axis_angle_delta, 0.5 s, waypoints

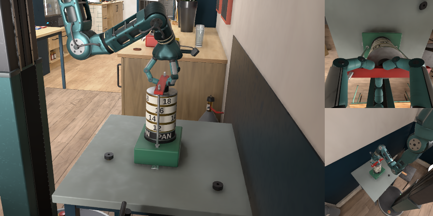R 416 1 247, 0 -1 -100, -52 -85 1, 29, tips 0 -20 133, 16 9 133, -26 15 135. Base. Camera 471 -1029 561, -6 93 -36, 100 8 4

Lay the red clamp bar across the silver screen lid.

position: -0.1 0.0 0.0; rotation: 0.78 -0.25 -0.58 0.8; gripper: 4.8; thumb: 0.0 -1.5 0.6; index: 1.3 0.8 0.7; middle: -0.3 0.2 0.4
base: 0.0 0.0 -0.1
